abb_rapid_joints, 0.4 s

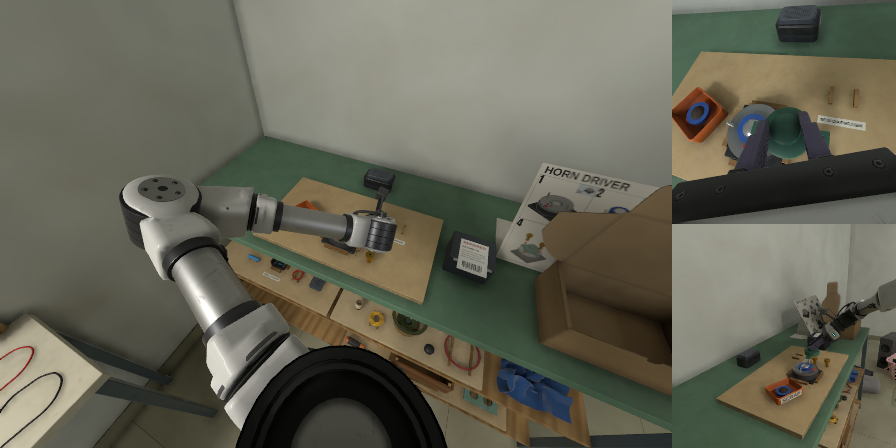R joints -52 101 108 135 147 71 -100, 737 -63 907, 75 1 -66, 1 -100 -1, 37. Torso joints 644. Base. Camera 249 4 1433, 67 3 -74, 5 -100 0
MoveAbsJ [-52.5,101.1,108.0,134.7,146.9,70.9,-100.5], vmax, fine, tool0;
g_MoveTo 37.0;
Set_torso [643.5];
Set_base [0.0,0.0,0.0];

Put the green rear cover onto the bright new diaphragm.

MoveAbsJ [-62.5,102.8,109.6,131.5,148.0,56.8,-92.2], vmax, fine, tool0;
g_MoveTo 30.7;
